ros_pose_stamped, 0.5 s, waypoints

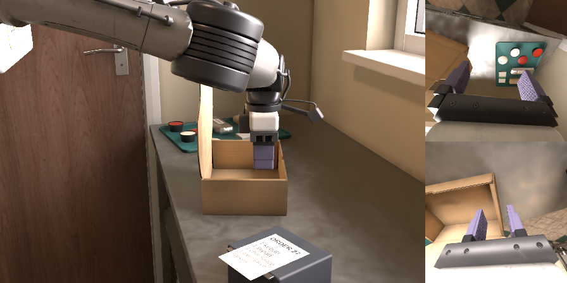R 531 -72 126, 0 0 -100, -26 -97 0, 41. L 396 347 292, 0 0 -100, 0 100 0, 94. Base. Camera 254 -966 466, 18 93 -31, 98 -20 -2
right_pose: {position: {x: 0.5306, y: -0.0719, z: 0.1259}, orientation: {x: 0.992, y: -0.130, z: 0.001, w: 0.000}}
right_gripper: {position: 0.0405}
left_pose: {position: {x: 0.3955, y: 0.3467, z: 0.2921}, orientation: {x: 0.000, y: 1.000, z: 0.000, w: 0.000}}
left_gripper: {position: 0.0940}
base: {forward: 0.0000, left: 0.0000, turn_left: 0.000}

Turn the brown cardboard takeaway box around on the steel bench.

right_pose: {position: {x: 0.5309, y: -0.0719, z: 0.0665}, orientation: {x: 0.992, y: -0.130, z: 0.001, w: 0.000}}
right_gripper: {position: 0.0295}
left_pose: {position: {x: 0.3955, y: 0.3470, z: 0.2921}, orientation: {x: 0.000, y: 1.000, z: 0.000, w: 0.000}}
